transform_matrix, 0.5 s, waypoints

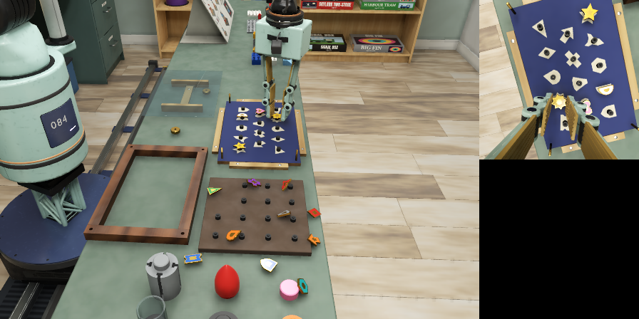R 772 181 40, 0 -2 -100, -100 1 0, 28. Base. Camera 1082 -745 589, -33 73 -60, 91 42 0
matrix: -0.005 -1.000 -0.002 0.772 -1.000 0.005 -0.022 0.181 0.022 0.002 -1.000 0.040; gripper: 0.028
base: 0.000 0.000 0.000

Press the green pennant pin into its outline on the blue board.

matrix: -0.001 -1.000 -0.001 0.773 -1.000 0.001 -0.021 0.181 0.021 0.001 -1.000 0.049; gripper: 0.043
